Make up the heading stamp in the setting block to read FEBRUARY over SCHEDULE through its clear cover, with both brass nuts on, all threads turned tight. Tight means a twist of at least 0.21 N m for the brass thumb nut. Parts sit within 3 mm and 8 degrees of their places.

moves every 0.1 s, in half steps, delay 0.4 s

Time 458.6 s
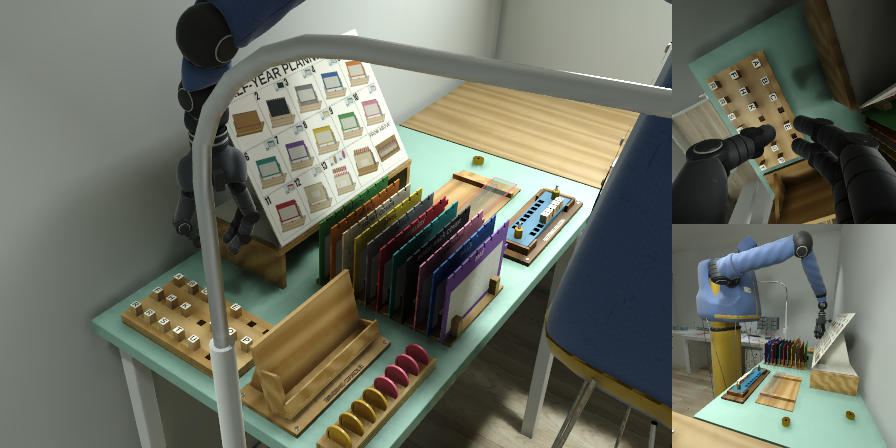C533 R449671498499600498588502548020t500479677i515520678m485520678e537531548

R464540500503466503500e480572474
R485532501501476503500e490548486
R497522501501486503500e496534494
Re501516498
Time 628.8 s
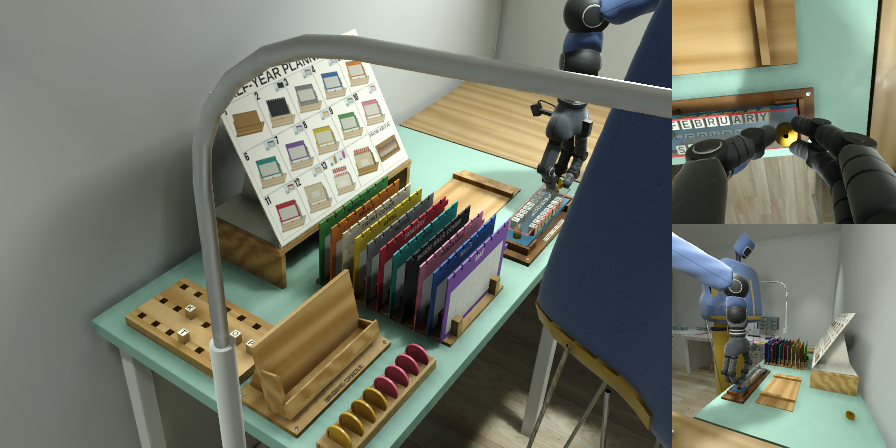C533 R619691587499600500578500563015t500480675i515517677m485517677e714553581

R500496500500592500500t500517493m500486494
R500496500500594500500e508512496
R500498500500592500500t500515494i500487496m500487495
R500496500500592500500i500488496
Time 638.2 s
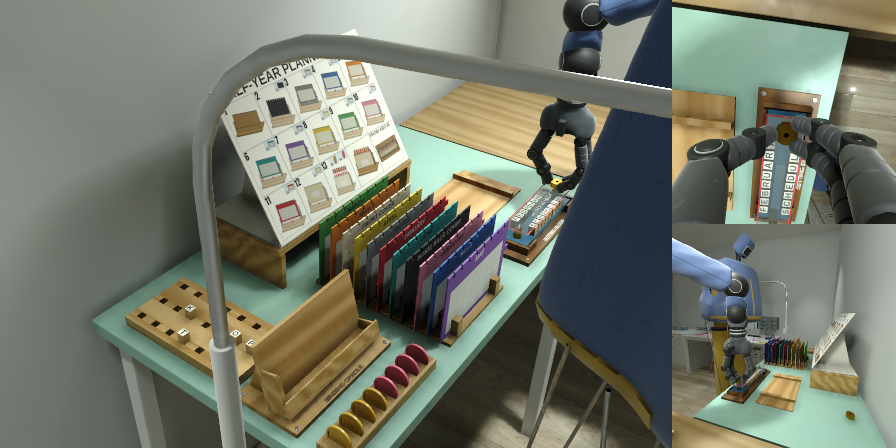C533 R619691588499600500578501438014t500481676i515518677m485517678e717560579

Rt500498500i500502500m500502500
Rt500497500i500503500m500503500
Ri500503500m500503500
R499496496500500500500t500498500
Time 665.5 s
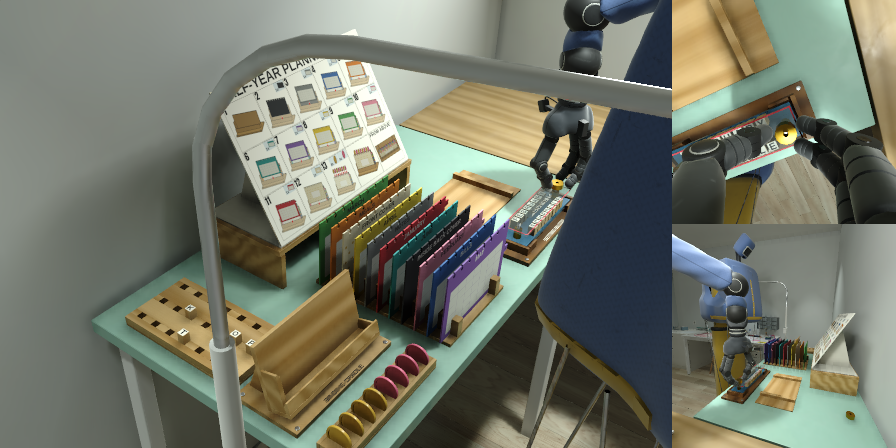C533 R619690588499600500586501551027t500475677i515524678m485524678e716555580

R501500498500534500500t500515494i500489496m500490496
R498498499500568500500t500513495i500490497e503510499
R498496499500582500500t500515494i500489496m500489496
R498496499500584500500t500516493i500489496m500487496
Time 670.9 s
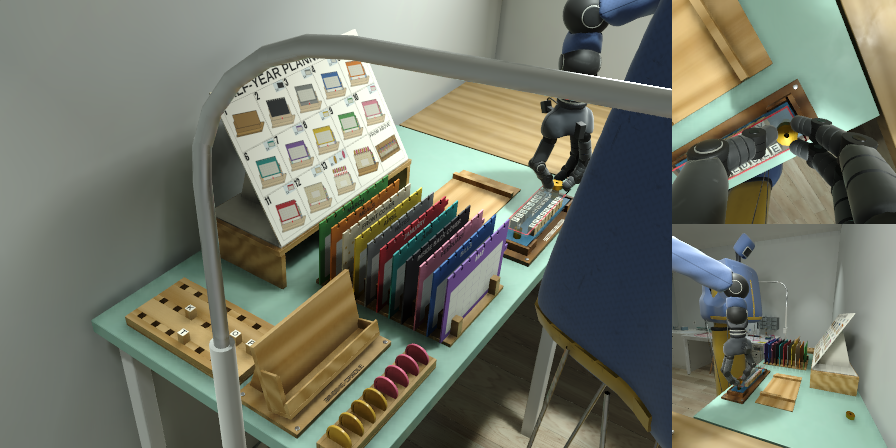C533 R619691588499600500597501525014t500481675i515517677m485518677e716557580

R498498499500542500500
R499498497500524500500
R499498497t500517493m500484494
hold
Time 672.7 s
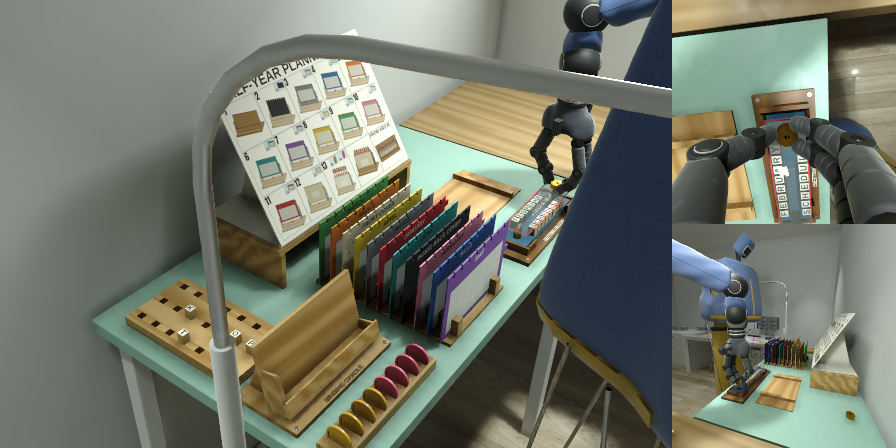C533 R620691589499600500568500427017t500480676i515516676m485521677e717560579

Ri500503500
R497494497t500497500i500506501m500503500
R499480497t500495500i500507501
R496466501500502500500t500494501i500509502m500504501
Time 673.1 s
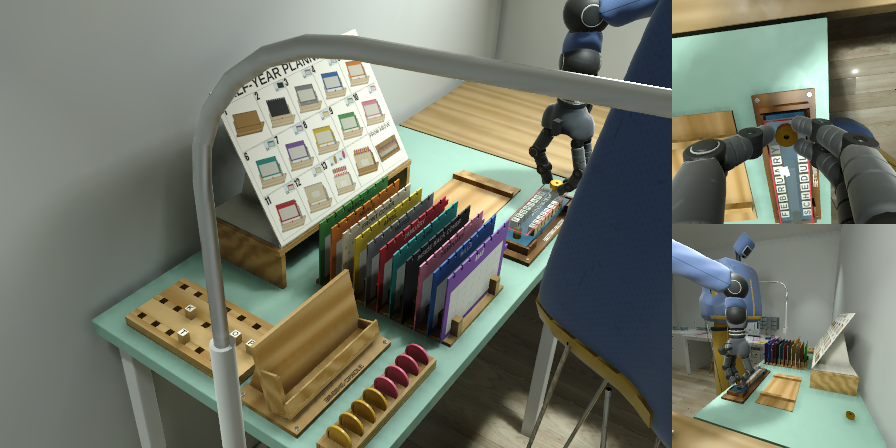C533 R620691588499600500568500427022t500477676i515519676m485524678e717560579

R478464513500504500500i500505501
R453472530500506500500e457484519
R427486550501510498500m500501500e427488531
R407498564501512498500t500499500e406498536
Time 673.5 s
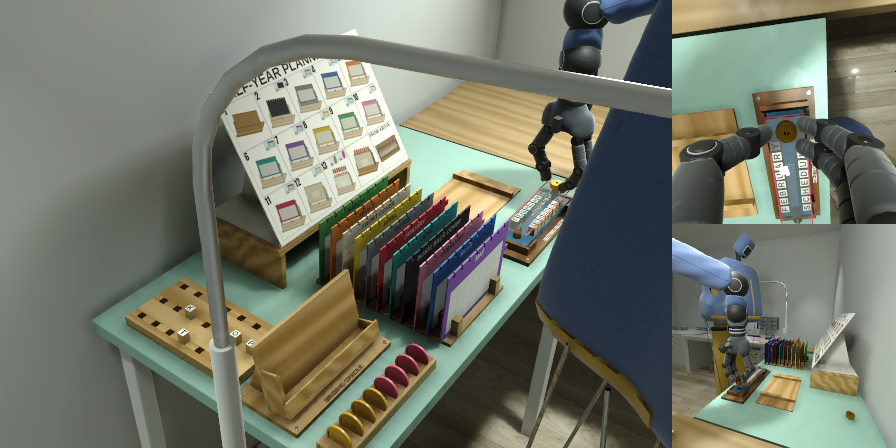C533 R619689588499600500568501426029t500474676i515525677m485526678e718559579

R402504567500514500500e401508532
R404506567502512501500e405510528
R404506567502512501500e398510525
R404504567502514501500
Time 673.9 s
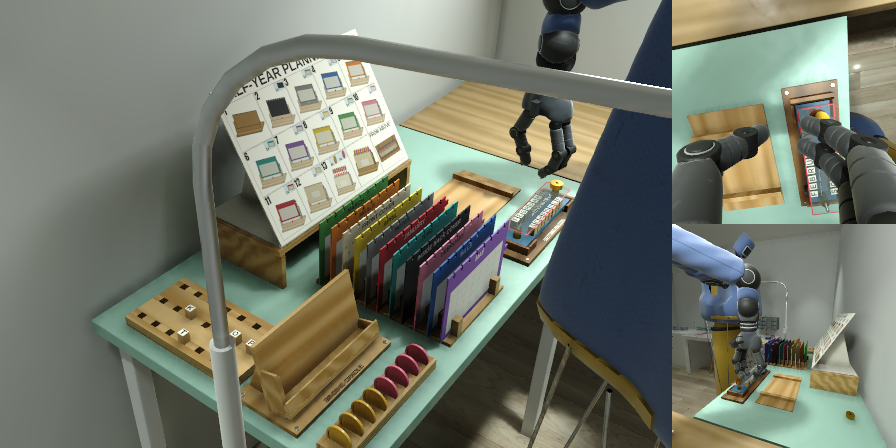C533 R607684597499600500563500422035t500471677i515528678m485528678e708556583

R402504567502514501500
R402510565502512501500
R401506569504512501500
R404506567504512501500e387520502
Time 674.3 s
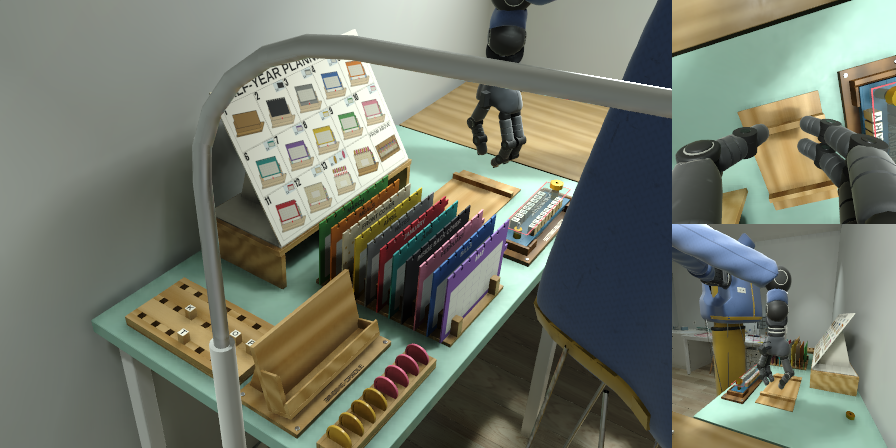C533 R582686615499600499553499415036t500470677i515528678m485528678e679558591

R404506567504512501500e377520498
R406506566504512499500e372522488
R415506559504512499500
R427504550504510501500
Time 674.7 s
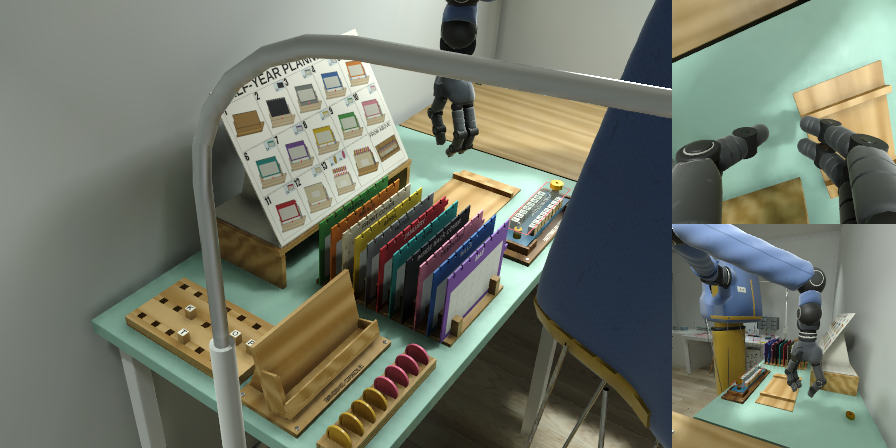C533 R563689629499600498546499411036t500470677i515528678m485528678e661561592

R440502542504508501500
R454500534504506501500
R467500522504504501500
R480498514
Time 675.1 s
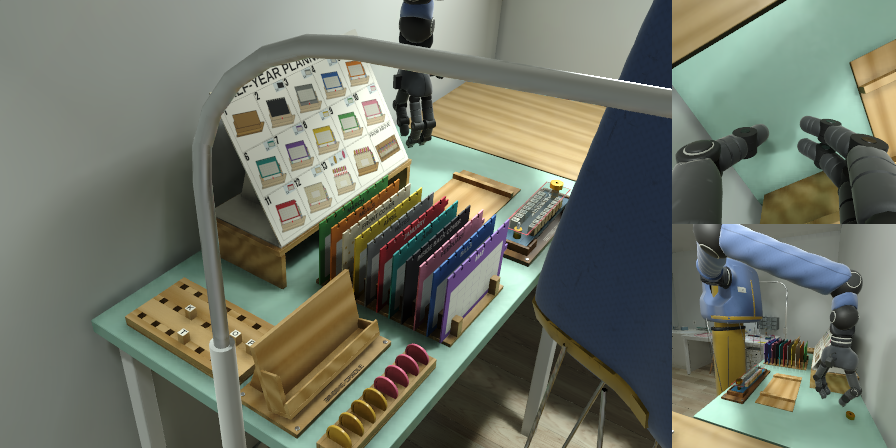C533 R543691643500600499538499407036t500470677i515528678m485528678e633565590

R490496505503502499500
hold
hold
hold
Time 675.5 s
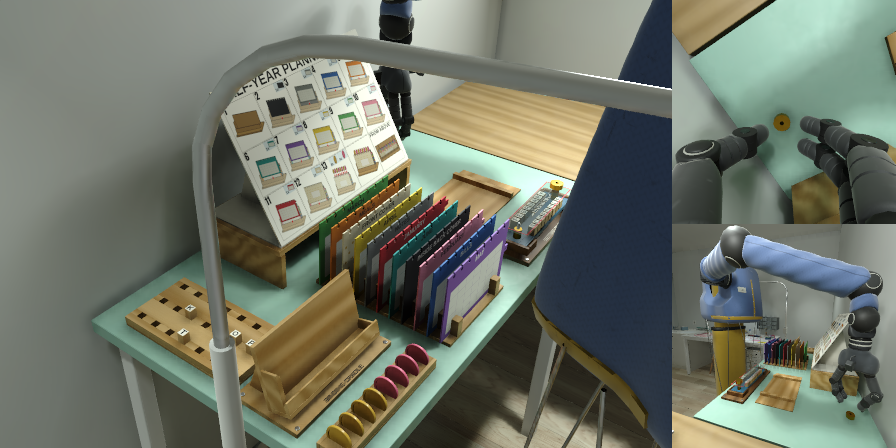C533 R533691650499600499534500406036t500470677i515528678m485528678e617569586

hold
hold
R501498498
R503498499
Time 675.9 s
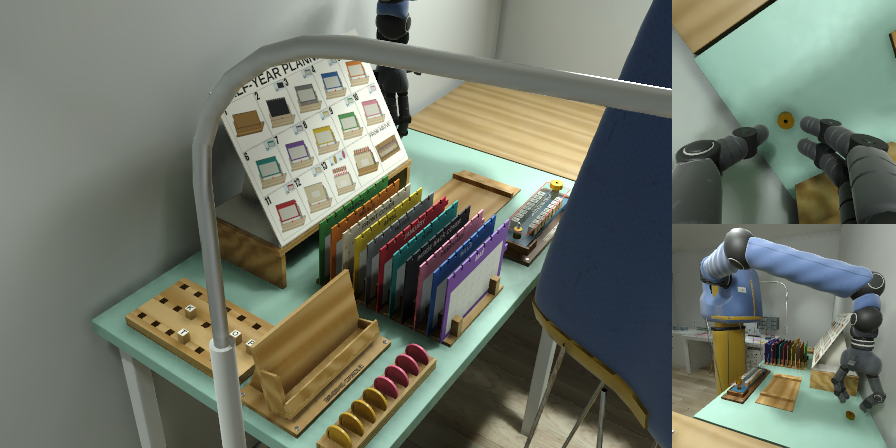C533 R533691651499600500533500406036t500470677i515528678m485528678e614569585

hold
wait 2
R500512494
R500530494
R500540494
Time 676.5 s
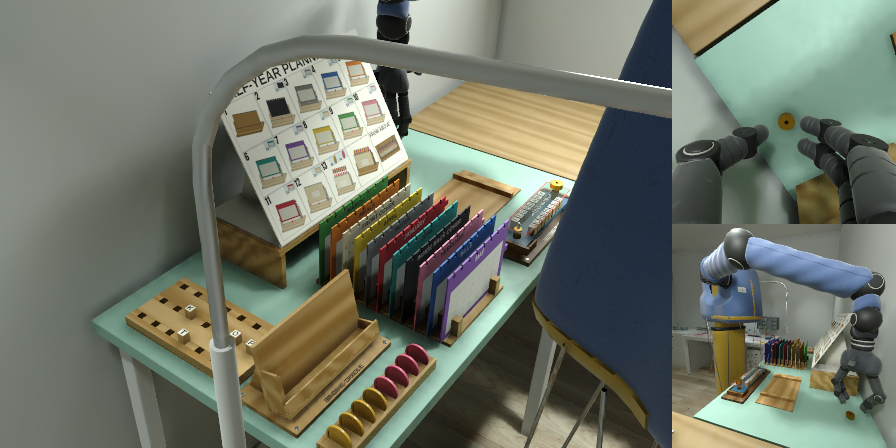C533 R533692651499600500533500406036t500470677i515528678m485528678e614569585

R500542494
R499534496
R499522496t500504500i500496500m500495500
R499510496t500512500i500488500m500488500
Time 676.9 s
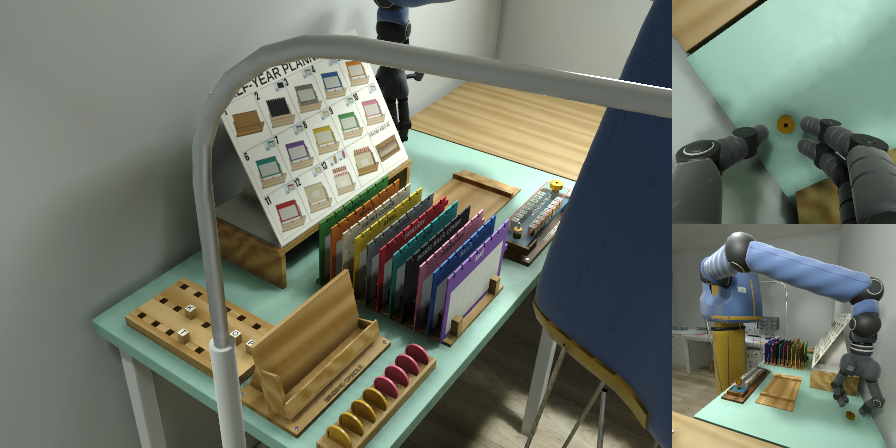C533 R533698650500600500533500406036t500470677i515528678m485528678e613573584

Rt500505499i500496499m500496499
Rt500513496i500490497m500490497
Rt500520492i500484494m500484494
Rt500521492i500484495m500483495
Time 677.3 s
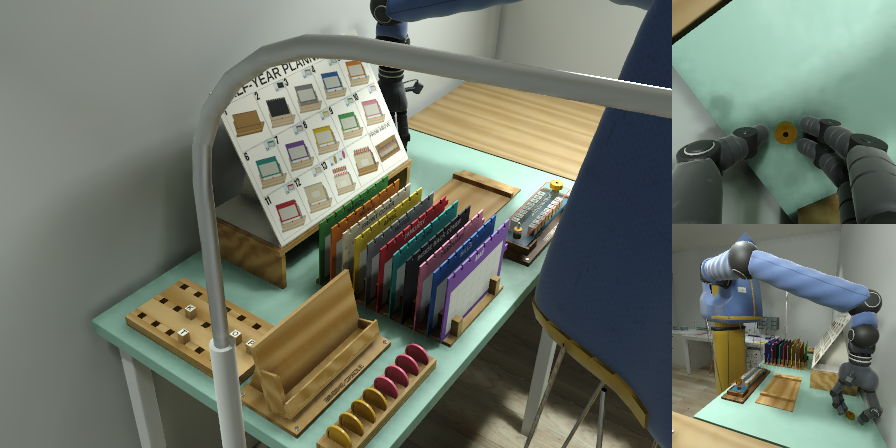C533 R533704650500600500533500406033t500472677i515527678m485526678e611577583

R501494496t500517493i500485495
R502480494
R503466492
R513462475500494500500
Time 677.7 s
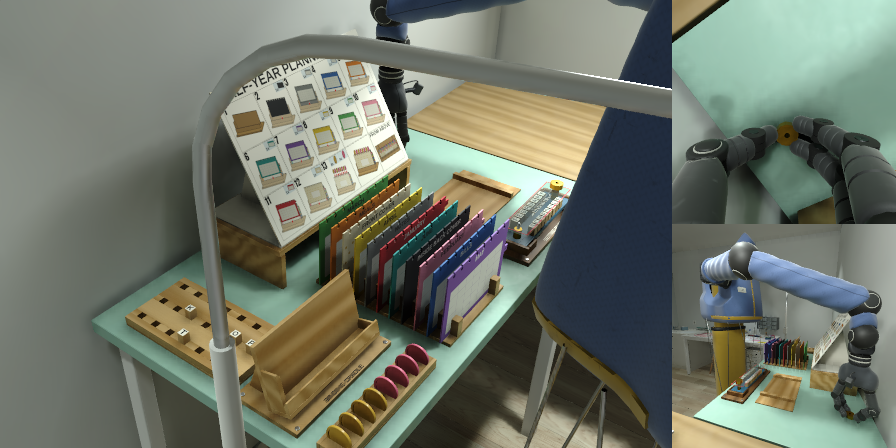C533 R533704650499600500533500406014t500482675i515519677m485518677e611577583

R528464453500486500500
R541460432499482502500e582460527
R549458416497478501500
R555458407498474499500
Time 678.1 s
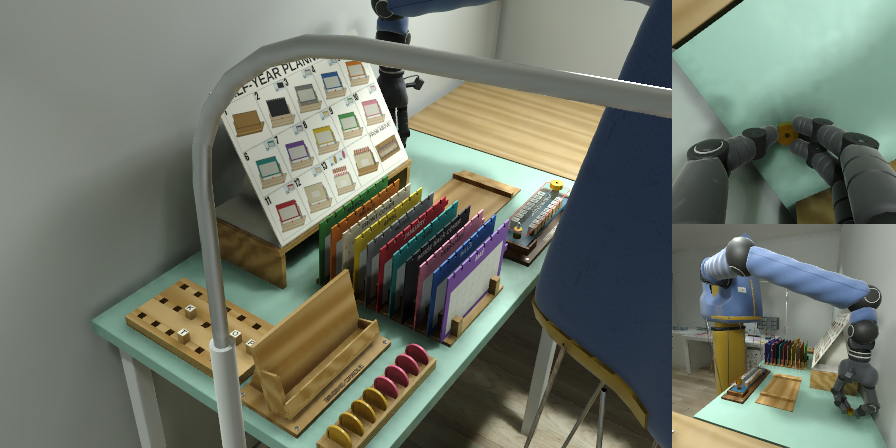C533 R533699649499600500534501406014t500482675i515519677m485517677e613575584

R557460401498474499500
R557468399496474499500
R558474398496472499500
R559480396496472499500
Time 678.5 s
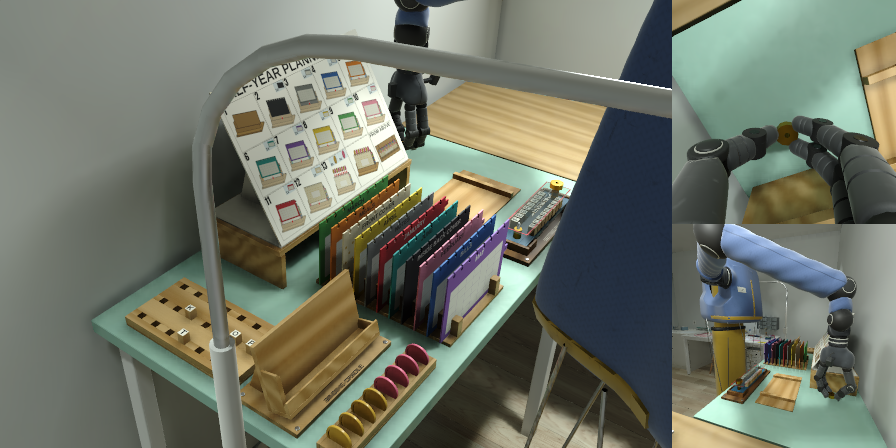C533 R543691634499600501548502412014t500482675i515519677m485517677e633565590

R561484395498472499500
R561486395498472499500e558480498
R561488395496474499500
R559488394496474499500
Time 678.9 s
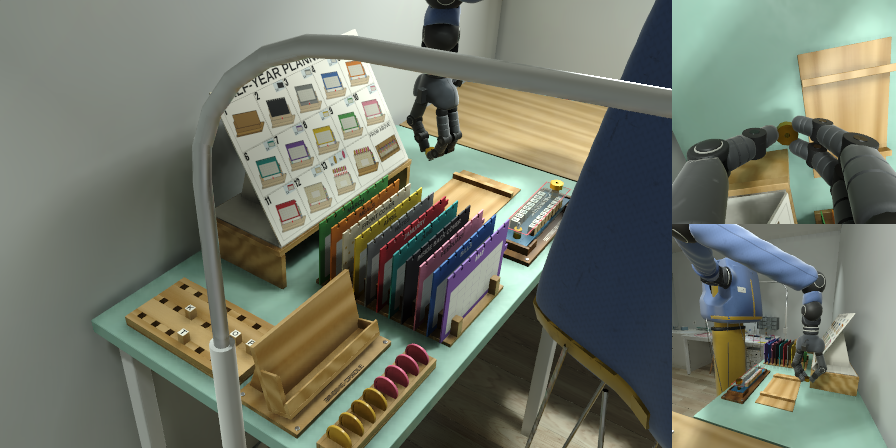C533 R557685609499600501567502426014t500482675i515519677m485517677e658558592

R559488394497472497500
R559488396499472497500e546494495
R557488401498474499500e541496493
R552488408496476499500e538496495
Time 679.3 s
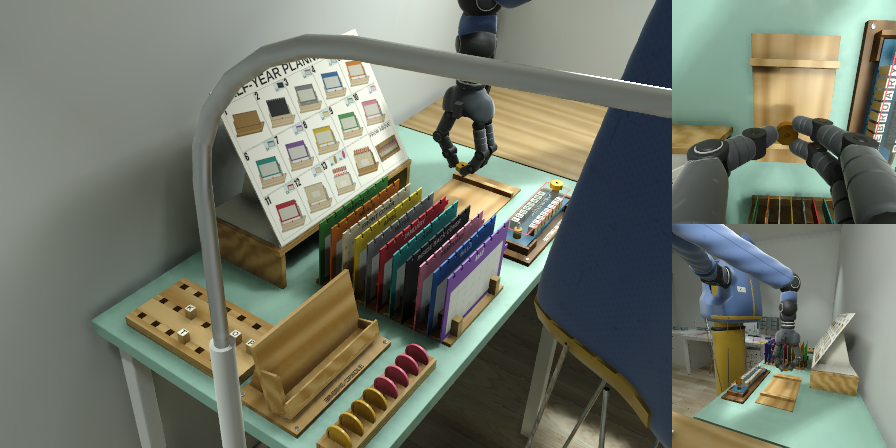C533 R570683589498600501579502439014t500482675i515519677m485517677e668554592

R546490419498480499500e532498494
R539492433499482497500e520500497
R530492445499486497500e518502498
R521494461498490499500e514504497
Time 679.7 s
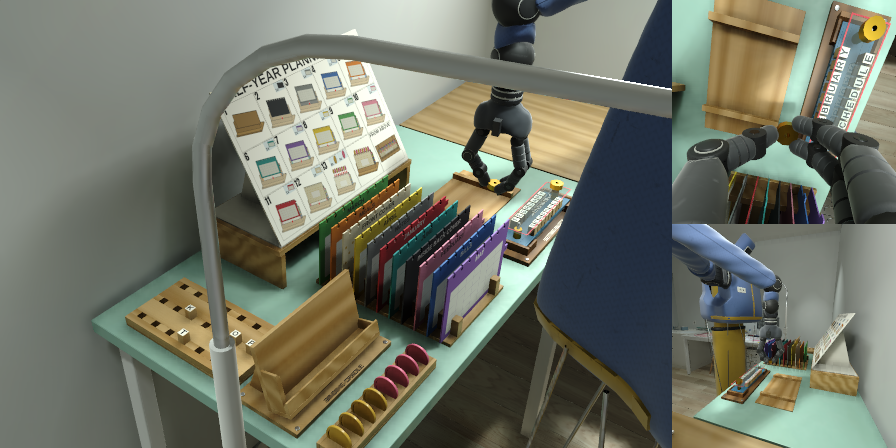C533 R582680567498600501590502457014t500482675i515519677m485517677e679553591

R515498471498494499500e510504497
R507496486e511502498
R500496494498498499500
hold
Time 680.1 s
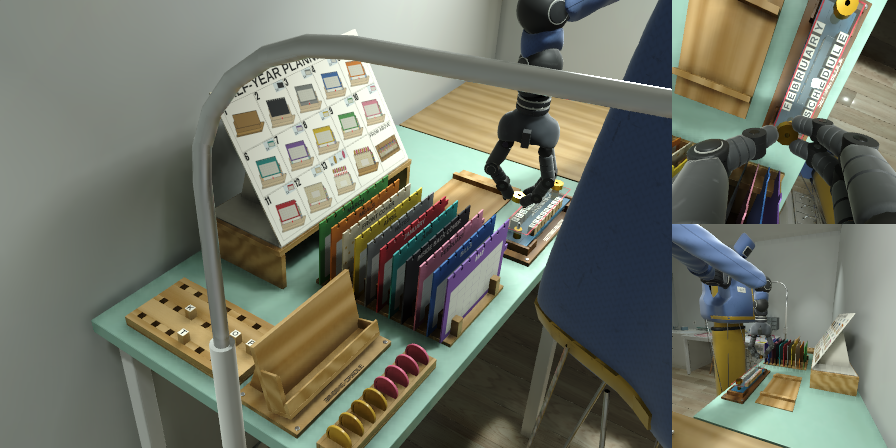C533 R591679553499600501595502468014t500482675i515519677m485517677e683552590

R499496497
hold
hold
hold
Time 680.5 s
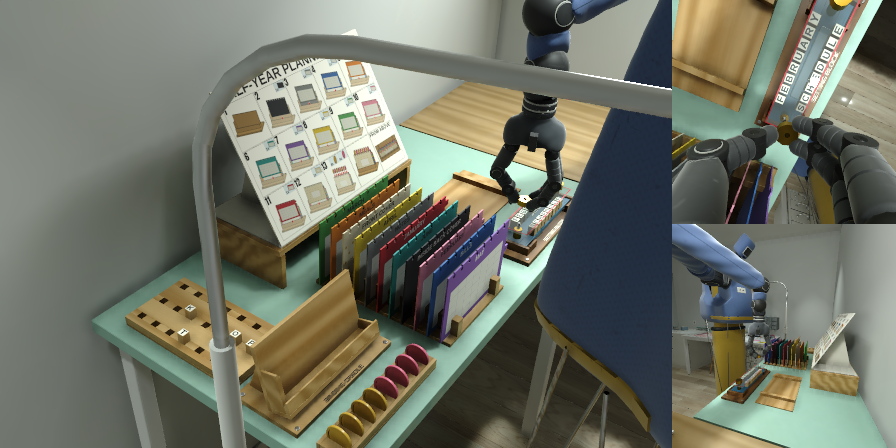C533 R592679551499600500596501471014t500482675i515519677m485517677e684553590

R497498497
hold
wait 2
R499500496501496498500t500516494m500485494
R499506496499490497500
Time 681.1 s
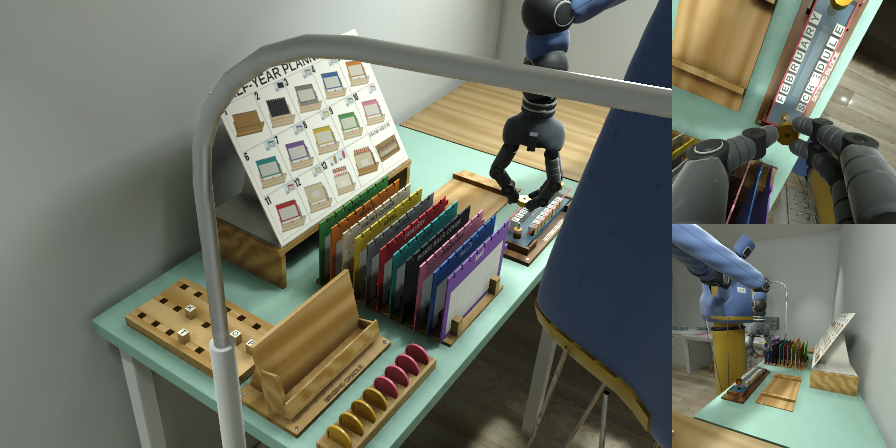C533 R592679551499600500596501471014t500482675i515519677m485517677e684553590

R497516497499484497500
R497520497498478495500
R497520497498478495500
R497518497498480495500
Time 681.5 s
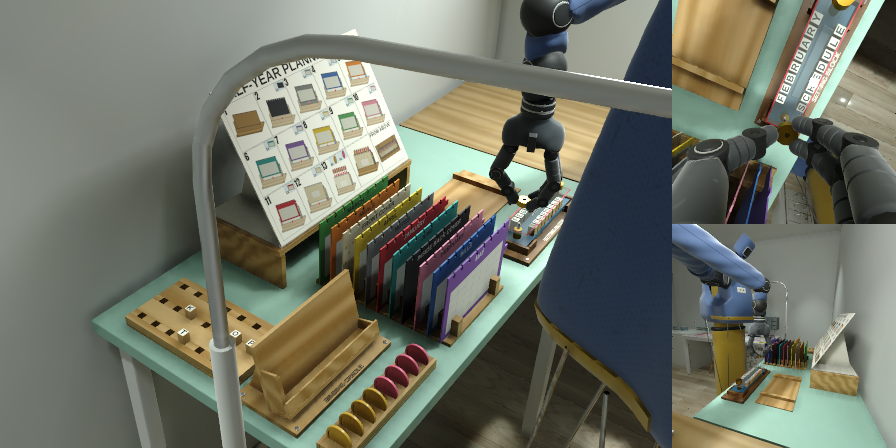C533 R592680551500600500596500473014t500482675i515518677m485517677e683553590

R499518497499486497500
R499518497501492498500
R499514497500496500500
R497510497
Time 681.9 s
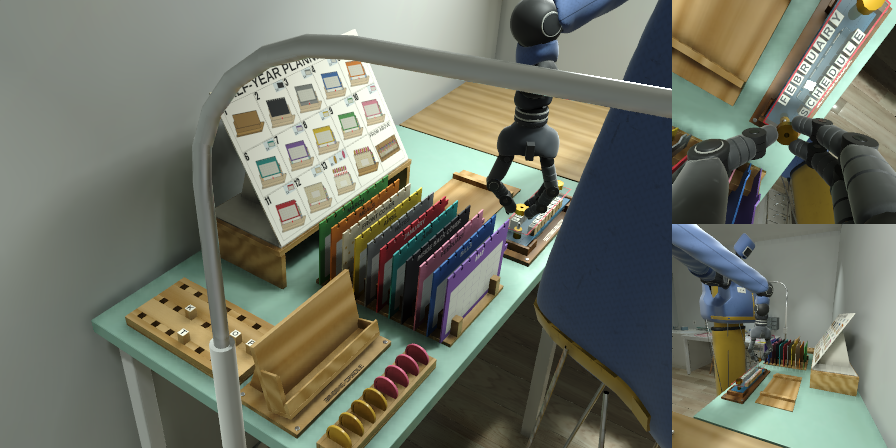C533 R591685551503600498599496488014t500481675i515518677m485517677e679555591

R499510496
R499508496500506500500
R500502500500540500500e511504498
R499498502500576500500
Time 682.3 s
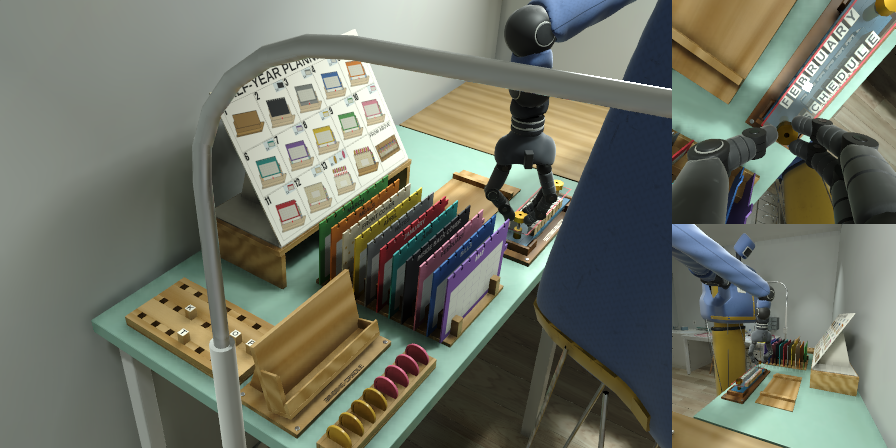C533 R591689551504600497600495494014t500481675i515518677m485517677e676558591

R500498500500592500500
R502496501500596500500
R502498501501594498500e529512496
R503498499499594497500
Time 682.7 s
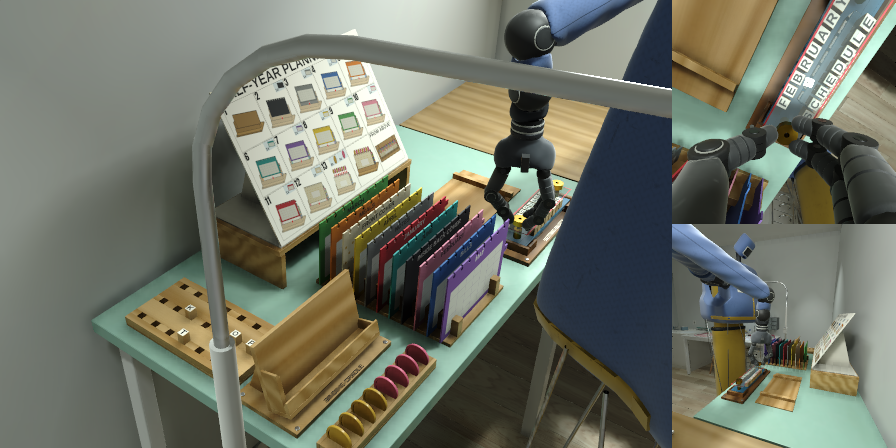C533 R591690551503600496593495465014t500482675i515518677m485517677e678560591

R501496498500594500500
R503498499500594500500e532510493
R503498497500594500500
R501498496498594499500
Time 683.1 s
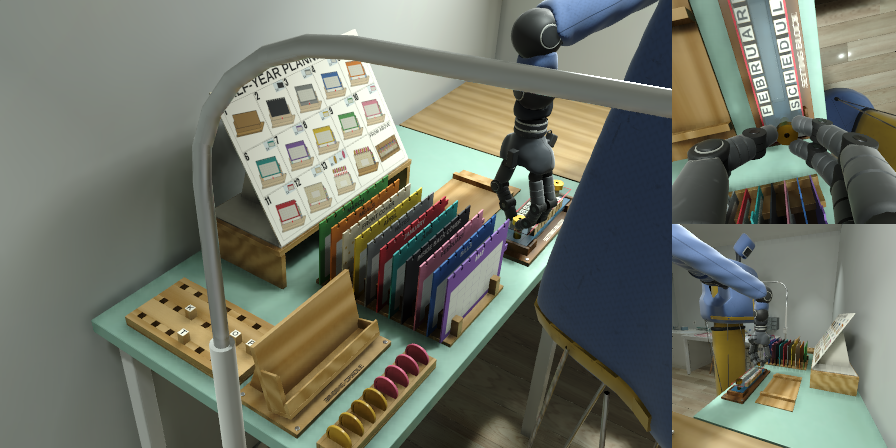C533 R592690552500600494546495411014t500482675i515518677m485517677e684563590

R501498496498592499500
R501498496500590500500e519510494
R502496494500590500500
R502496494500588500500
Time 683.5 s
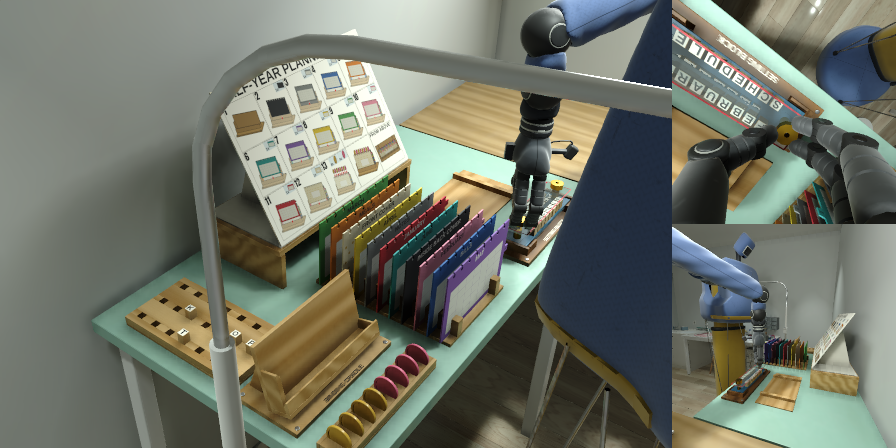C533 R592691552496600495484494401014t500482675i515518677m485517677e689565589

R500498494500588500500e508512496
R500498494500588500500
R500496494498586499500e501508498
R500498494498584499500
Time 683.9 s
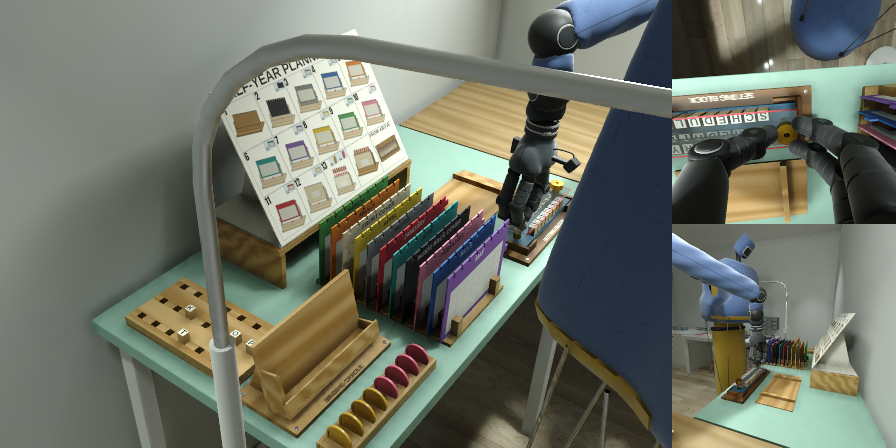C533 R593691552493600498424494435014t500482675i515518677m485517677e692568588

R498498493500584500500e491504501
R498496493500586500500
R498498495500586500500
R498498495500584500500e487504502
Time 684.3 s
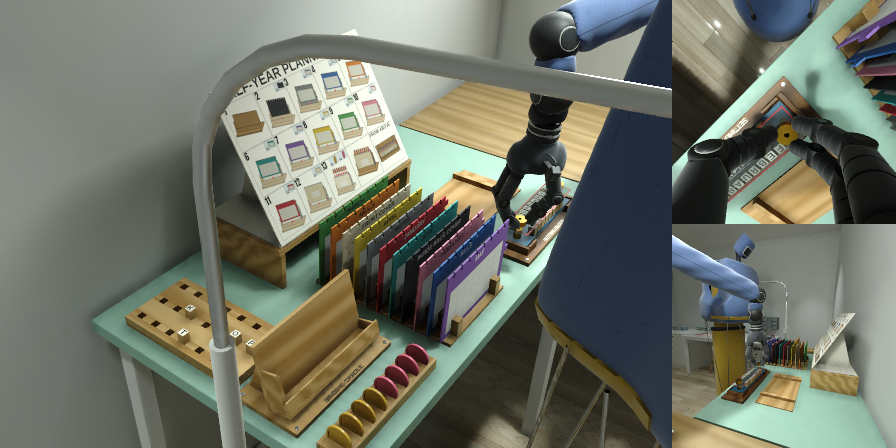C533 R593691551494600502400494497014t500481676i515518677m485517677e692570588

R498496495500578500500
R497498497500548500500i500487496m500486494
R499498497500518500500
R499496497
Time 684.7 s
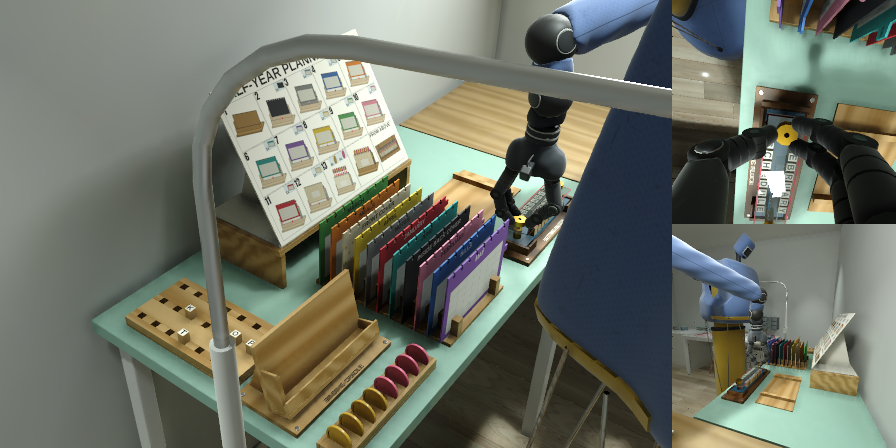C533 R593691550496600505420493559014t500481676i515518677m485517677e689571589

hold
R499498497t500512495i500490496m500490496
Rt500504499i500497499m500497499e503492499
R499496497t500499500i500501500m500501500
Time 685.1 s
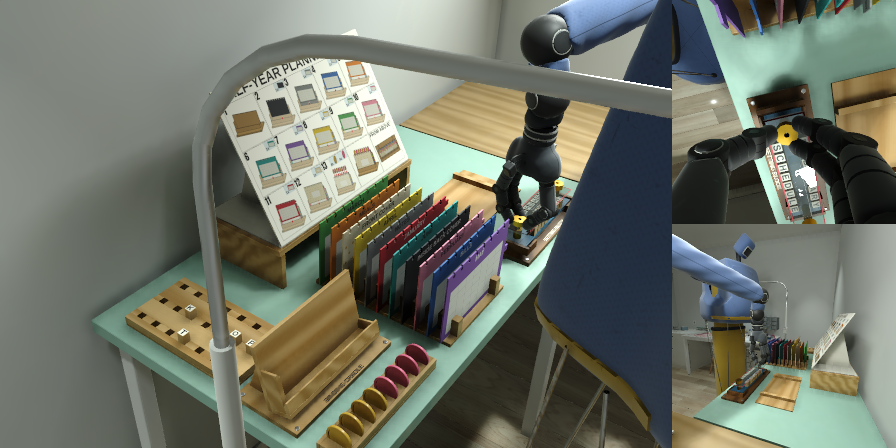C533 R593691550497600506441494581014t500481676i515518677m485517677e686571589

Rt500498500i500502500m500502500e500488500
Rt500497500i500503500m500503500
Ri500503500m500503500
hold
Rm500502500
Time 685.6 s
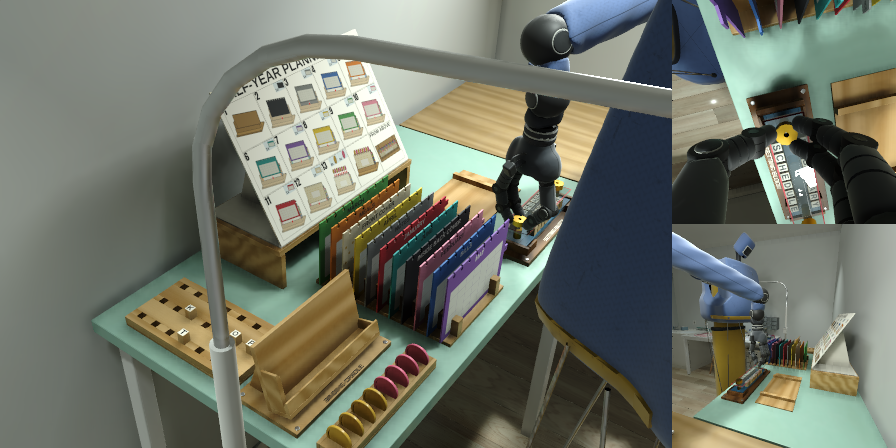C533 R593690550497600506441494580016t500480676i515519678m485518678e686570589

R499498496501496498500t500498500i500501500m500502500
R499496497497472497500i500501500m500502500e504484501
R498492499491444497500
R497492501491430497500t500499500e511486498
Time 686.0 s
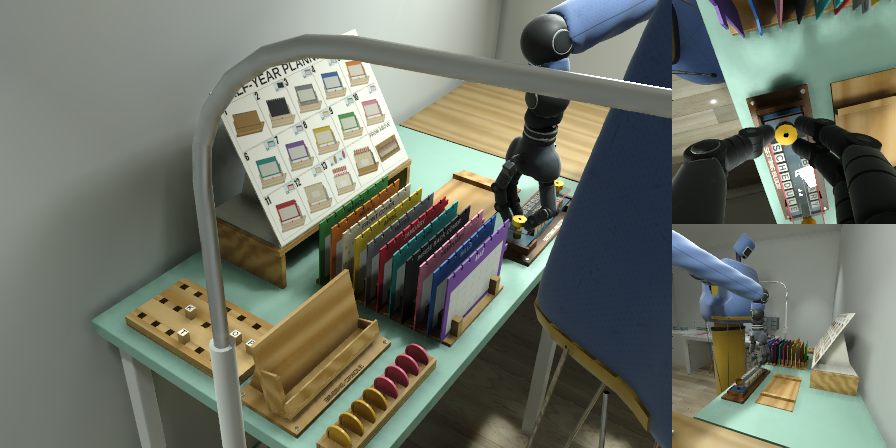C533 R593690550497600506441494580022t500477676i515522678m485521678e685569590

R500494500496420499500i500501500e505490498
R500492500500414500500
R501494498500410500500
R501496498500408500500
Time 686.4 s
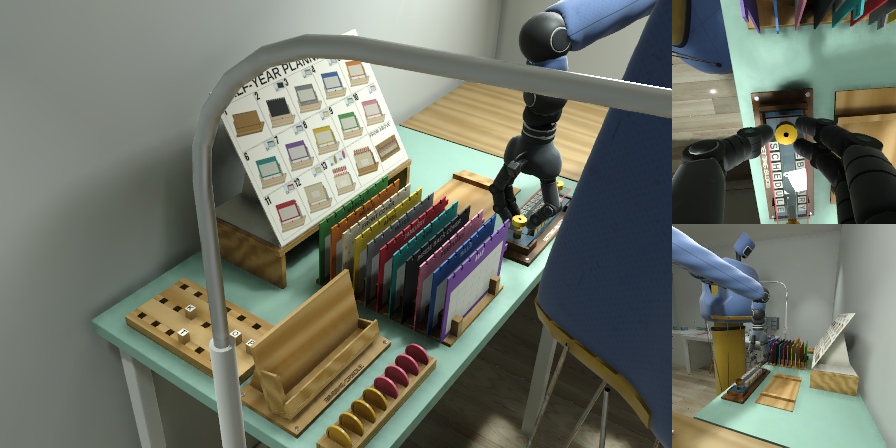C533 R592690550499600501420498560025t500475676i515523678m485523678e685565590

R501498498500410500500m500501500e499486504
R498498499502410501500
R496496501502410501500e499488502
R498498499500410500500
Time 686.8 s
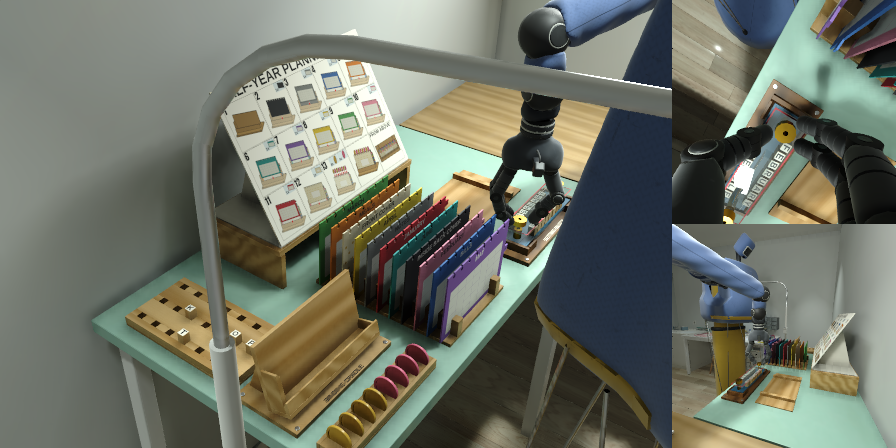C533 R593689551499600500400499506026t500475676i515524678m485523678e685564590

R498498499500410500500
R498498499502410501500e499492502
R499496497502410501500
R497496497500410500500
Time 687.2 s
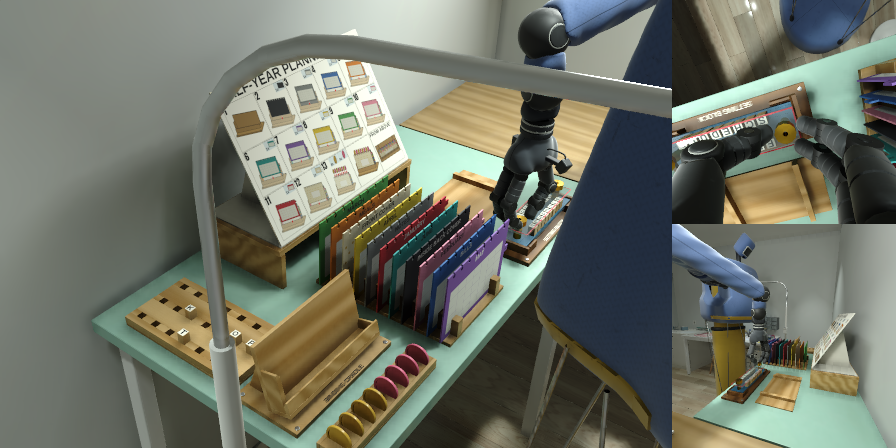C533 R593689551499600500420499440027t500475676i515524678m485524678e683561590

R497498497500414500500
R498498499502416501500
R498496499502414501500
R497496497500412500500
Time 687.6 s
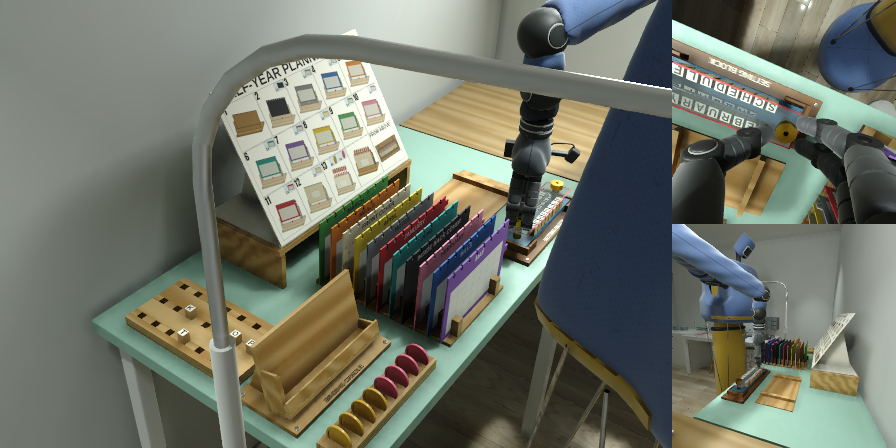C533 R592689551499600500477500403027t500475676i515524678m485524678e682559590

R498498495500410500500
R498498495500410500500t500504500i500496500m500496500
R498500495502410501500e496492501
R497502497502418501500m500496500
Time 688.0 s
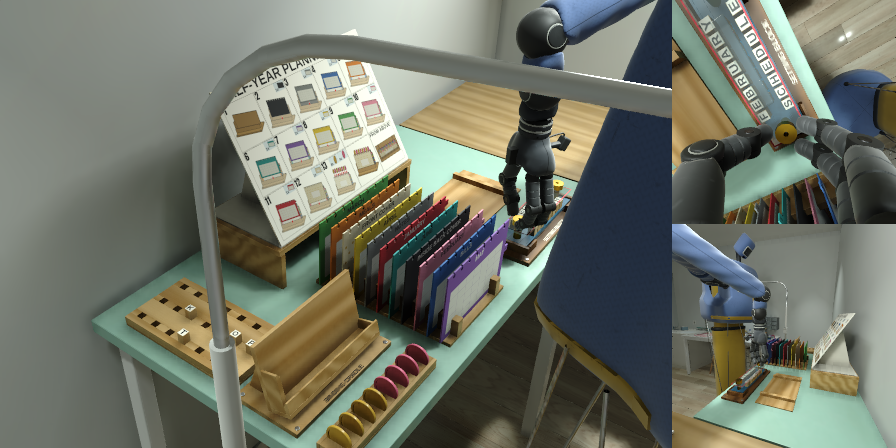C533 R592689552499600500543501410027t500475676i515524678m485524678e682559590

R499502496500452500500t500504500i500496500m500496500
R499500497500494500500t500503499i500498499m500498499
R501500498500542500500t500510496i500492497m500493497
R501500498500578500500t500517492i500487495m500487495
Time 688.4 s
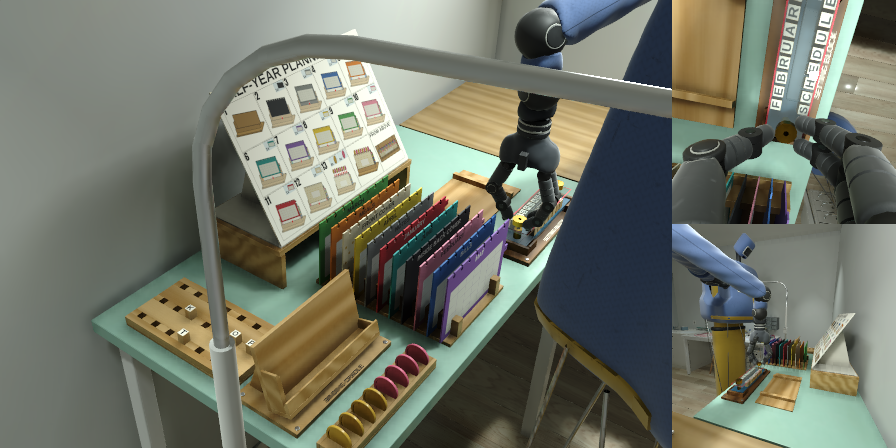C533 R591689551499600500591501459022t500478676i515522678m485522678e680558591

R501498498500592500500t500518492i500486495m500486495
R501496498500592500500t500518492i500486495m500486495e509500499
R501498498500592500500
R501496498500590500500
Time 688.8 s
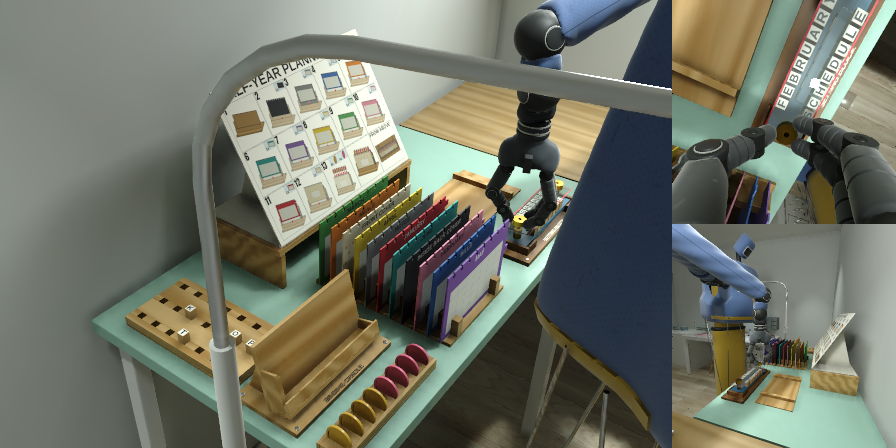C533 R591690551499600500594501466017t500480676i515519677m485519677e680558591

R501496498500592500500e515510499
R501498496500592500500
R501496496498592499500
R501496496498592499500e514510497
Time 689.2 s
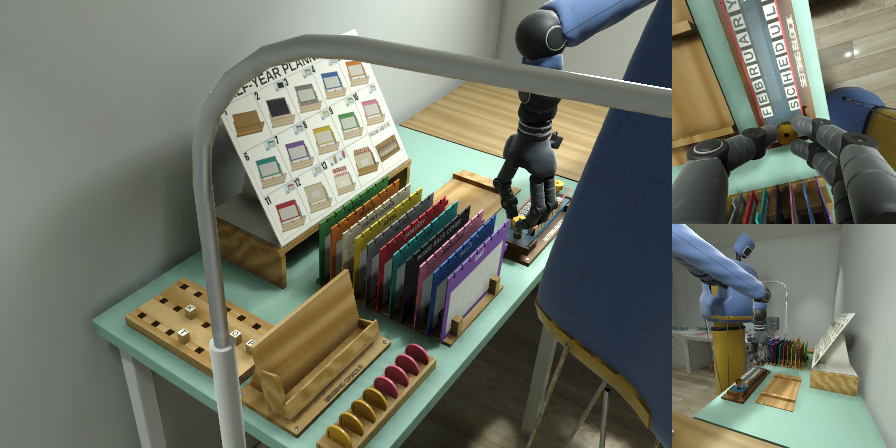C533 R592690551499600500549501413014t500481675i515518677m485518677e682560591

R499498496501592498500
R500498494501590498500e506506500
R500498494500590500500
R500496494500592500500
